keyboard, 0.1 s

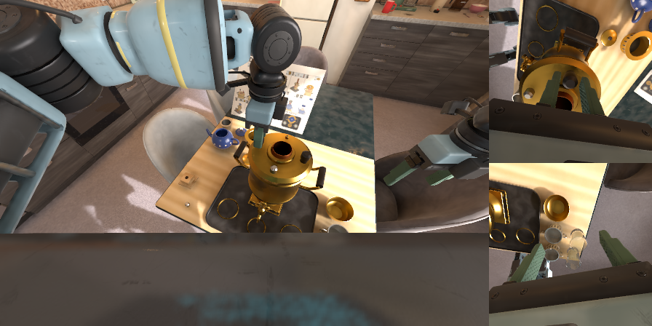R 383 325 186, 1 100 0, 100 -1 0, 88. L 39 299 293, -1 100 1, 30 -1 95, 31. Base. Head 0 54. Camera 1377, 0 81 58, 100 0 0

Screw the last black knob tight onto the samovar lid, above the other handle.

L> r1 x3
